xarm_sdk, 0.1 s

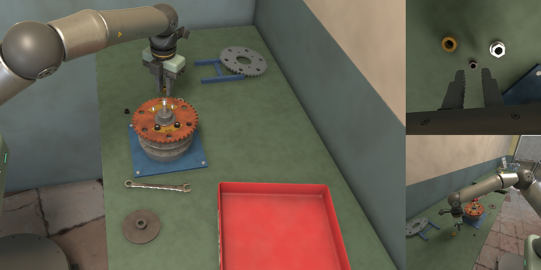R 601 191 52, 0 0 -100, 72 -70 0, 21. Camera 487 -669 777, 18 66 -73, 97 -22 4
arm.set_servo_cartesian([600.6, 191.2, 52.3, -179.9, 0.0, 45.8])
arm.set_gripper_position(162)

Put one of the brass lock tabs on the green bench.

arm.set_servo_cartesian([599.0, 184.4, 92.3, -179.9, 0.0, 42.8])
arm.set_gripper_position(123)
